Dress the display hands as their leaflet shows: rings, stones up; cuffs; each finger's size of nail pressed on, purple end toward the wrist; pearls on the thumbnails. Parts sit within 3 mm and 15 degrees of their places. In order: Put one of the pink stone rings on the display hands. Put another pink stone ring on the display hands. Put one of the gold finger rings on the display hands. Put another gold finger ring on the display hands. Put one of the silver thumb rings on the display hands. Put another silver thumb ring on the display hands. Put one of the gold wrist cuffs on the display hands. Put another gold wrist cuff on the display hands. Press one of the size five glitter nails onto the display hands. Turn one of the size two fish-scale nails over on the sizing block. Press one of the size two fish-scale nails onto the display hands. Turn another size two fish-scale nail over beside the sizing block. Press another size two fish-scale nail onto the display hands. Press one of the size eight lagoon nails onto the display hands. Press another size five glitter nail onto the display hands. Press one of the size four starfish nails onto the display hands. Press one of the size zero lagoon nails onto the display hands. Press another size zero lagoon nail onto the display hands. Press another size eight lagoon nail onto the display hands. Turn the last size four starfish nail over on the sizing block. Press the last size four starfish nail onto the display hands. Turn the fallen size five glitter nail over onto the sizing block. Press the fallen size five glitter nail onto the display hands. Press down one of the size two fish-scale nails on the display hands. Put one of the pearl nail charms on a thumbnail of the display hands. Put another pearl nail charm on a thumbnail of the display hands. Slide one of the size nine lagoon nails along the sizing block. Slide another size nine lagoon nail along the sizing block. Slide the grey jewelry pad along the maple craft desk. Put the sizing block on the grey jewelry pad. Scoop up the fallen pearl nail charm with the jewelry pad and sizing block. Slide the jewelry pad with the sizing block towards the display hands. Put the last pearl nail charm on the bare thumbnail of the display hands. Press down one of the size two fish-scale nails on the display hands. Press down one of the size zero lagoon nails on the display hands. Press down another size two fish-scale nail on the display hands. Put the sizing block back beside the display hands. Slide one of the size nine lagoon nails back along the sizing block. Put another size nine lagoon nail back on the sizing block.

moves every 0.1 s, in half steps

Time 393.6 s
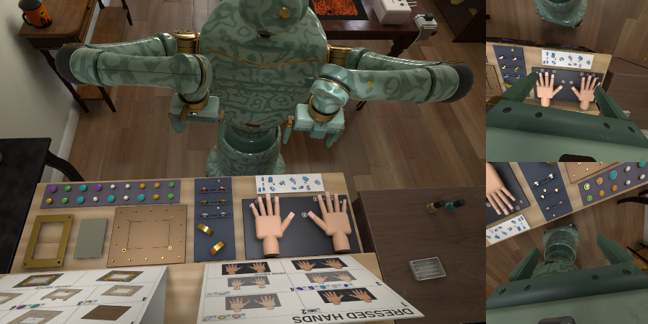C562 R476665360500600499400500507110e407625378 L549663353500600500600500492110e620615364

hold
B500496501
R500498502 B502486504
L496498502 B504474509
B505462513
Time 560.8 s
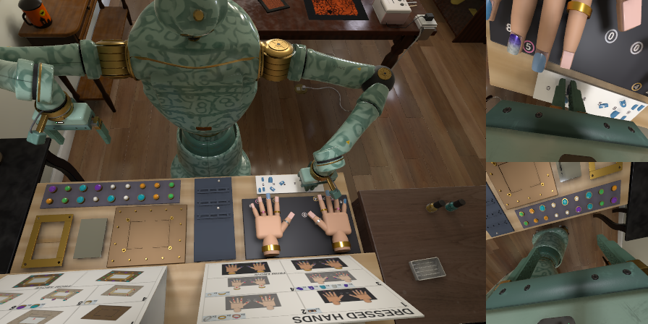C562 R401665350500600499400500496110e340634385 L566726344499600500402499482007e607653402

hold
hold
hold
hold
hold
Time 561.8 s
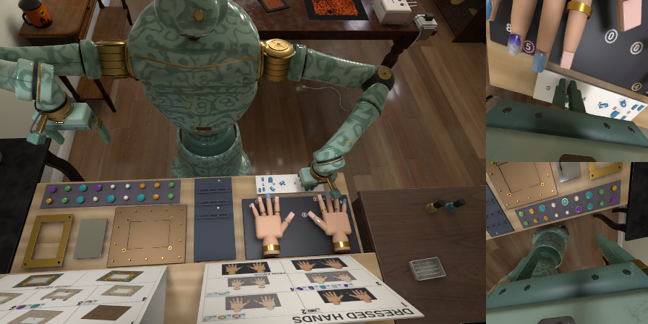C562 R401665350500600499400500496110e340634385 L566726344499600500402499482007e607653402

hold
hold
hold
hold
hold
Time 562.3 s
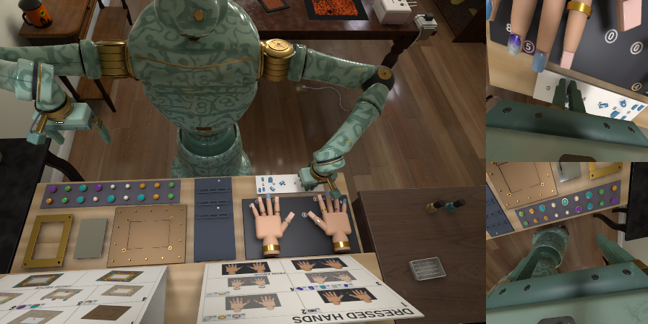C562 R401665350500600499400500496110e340634385 L566726344499600500402499482007e607653402

hold
hold
hold
hold
hold
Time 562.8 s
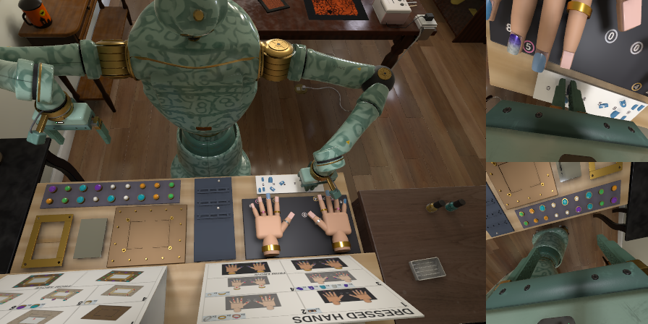C562 R401665350500600499400500496110e340634385 L566726344499600500402499482007e607653402

hold
hold
hold
hold
hold
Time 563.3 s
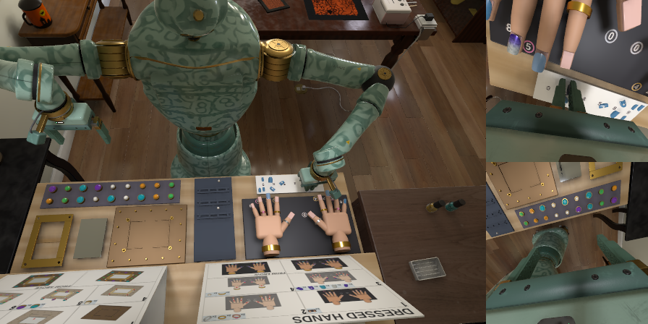C562 R401665350500600499400500496110e340634385 L566726344499600500402499482007e607653402

hold
hold
hold
hold
L500496500500500500536
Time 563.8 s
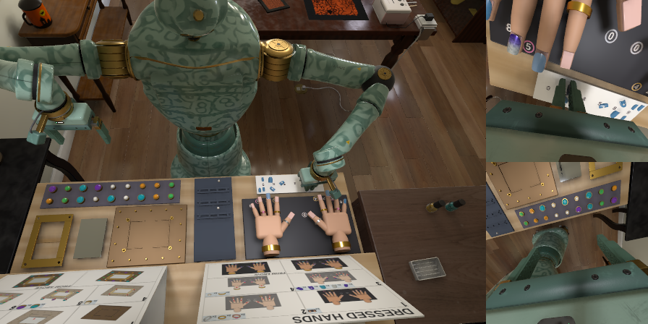C562 R401665350500600499400500496110e340634385 L566726344499600500402499482007e607653402

hold
L500496500
hold
hold
hold
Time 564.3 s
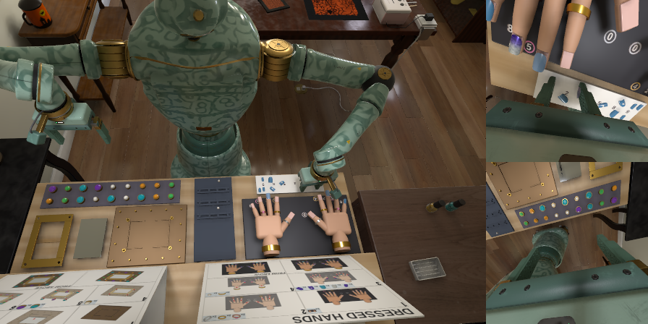C562 R401665350500600499400500496110e340634385 L566725344499600500402499482043e607653402

hold
hold
hold
hold
L500486502
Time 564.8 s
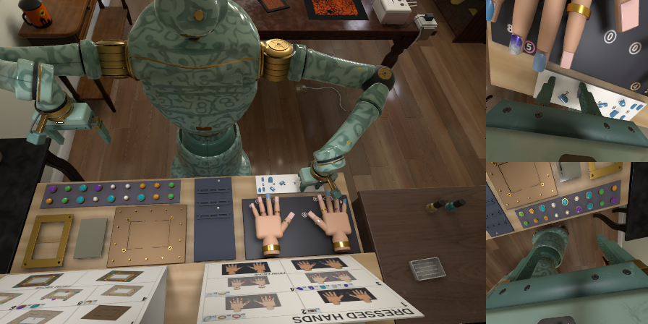C562 R401665350500600499400500496110e340634385 L566725344499600500402499482043e607653402

R500500500500502500460 L496472506500498500500
R506504496504506500460 L480464509498490500500
R514510488508514500460 L460462507498482498500
R523518479514522500460 L440472506500474500500
R529522473516528500460 L426484504502466500500
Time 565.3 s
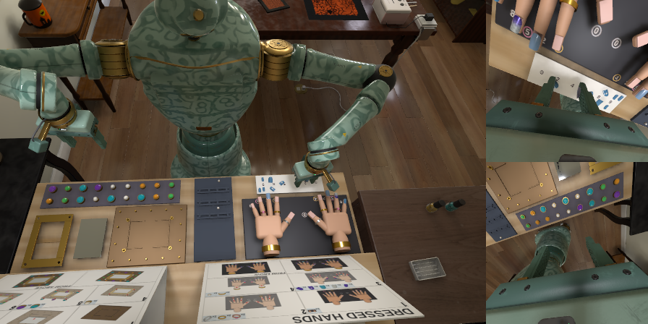C562 R404668348500600506400500506070e343633380 L558717346500600499405499470043e606651399

R531524471518532499460 L422488502502462500500
R531524471518532499460 L420490502500462500500e474476437
R529522471518532499460 L420490502500464502500e468474435
R531522471516532500470 L422490502500464502500e460474433
R531524471516532498500 L424490498502462502500
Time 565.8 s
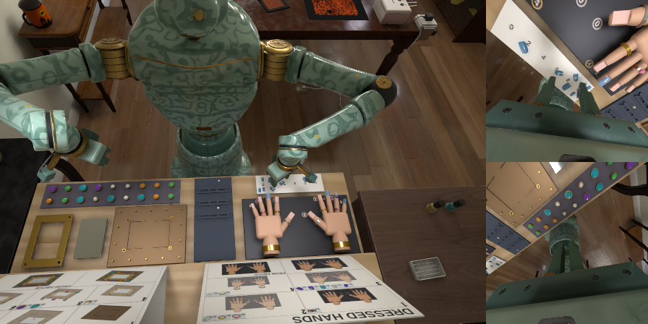C562 R412674340504597522406496535000e351635368 L536715346500600500421500439043e598645381

R531524471518532497500 L424490494504462502500
R531524471518532499500 L426492490508464502500
R531524471516532500500 L426494484512466504500
R533524473516532498500 L429494480514466504500
R533524471518532497500 L431492478514466504516
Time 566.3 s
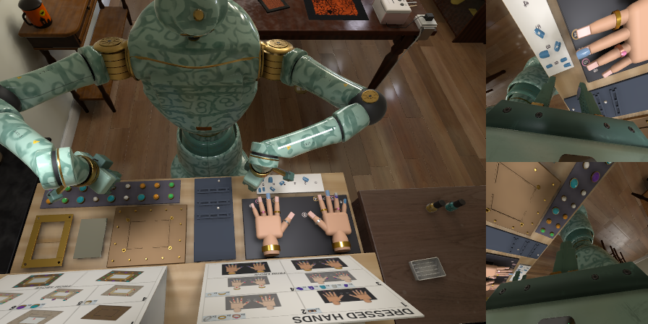C562 R422681331514592536421489561000e358640359 L516713343498600509446506416043e582639364

R535524471518530497500 L433494476516468504500
R539524471516530498500 L435496474516468506500
R543524471516532496500 L435494474516468506500
R545524471516532494500 L437494474518468505500
R549526471516532494500 L437496472518468505500
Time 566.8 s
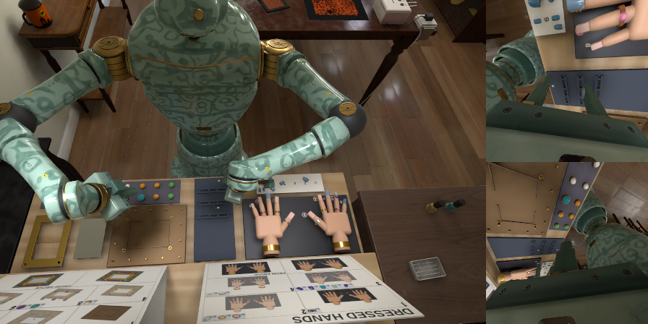C562 R433688323529584545442478578000e366648351 L498711335489597523474520406059e567639353

R553526468516532494500 L441500470518470505500e451508475
R559526468516532492500 L449506467520470507500e457516479
R561526468514532490500 L459512463522472509500
R561526468514532490500 L469518459522474513500
R561526468514532490500 L475522457522476513500e478566487
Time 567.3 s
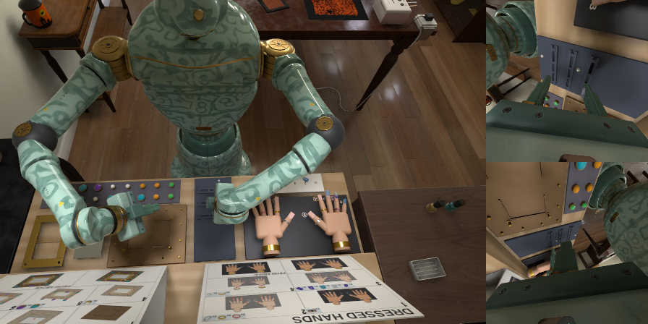C562 R449695314549574546465468588000e375658346 L485713325474589538497539408059e555645347

R563526468514532490500 L481526457524480513500e474576489
R563526468514532490500 L487526460522482513500e472570493
R563526470514532490500 L491520470516486512500e480552499
R565528474514532490500 L496512484510492508500e486534498
R564532482510524492500 L500506494
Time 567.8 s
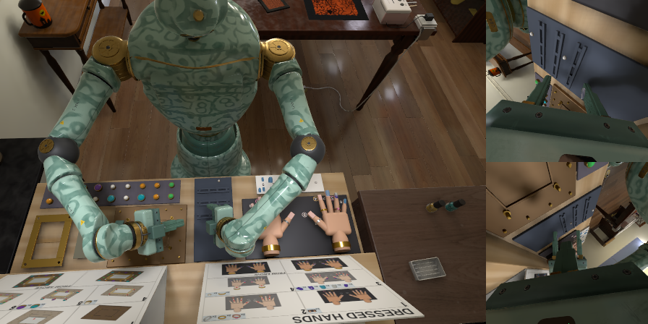C562 R467703306568562539488457589000e384670343 L481719316459577549505555417059e548661345

R558532492506514496500 L502502498500498500500
R552530503502508498500
R544528507 L500498502
R530520505
R520514505
